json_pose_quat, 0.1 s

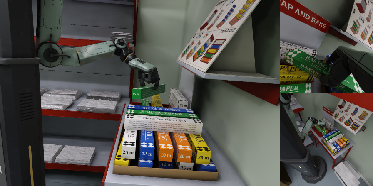R 444 -229 991, 19 -19 -96, 17 -96 23, 25, tips 19 24 148, 20 84 150, 8 54 76, -14 52 67. Base. Camera -382 -790 1210, 77 59 -25, 62 -78 7
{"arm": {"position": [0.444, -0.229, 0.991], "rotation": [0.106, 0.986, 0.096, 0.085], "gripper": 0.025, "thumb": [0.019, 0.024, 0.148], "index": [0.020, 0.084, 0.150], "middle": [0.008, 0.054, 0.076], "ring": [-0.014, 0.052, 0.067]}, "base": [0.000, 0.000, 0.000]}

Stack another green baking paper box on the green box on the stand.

{"arm": {"position": [0.497, -0.192, 0.978], "rotation": [0.109, 0.964, 0.212, 0.118], "gripper": 0.010, "thumb": [0.021, 0.040, 0.145], "index": [0.022, 0.068, 0.146]}}
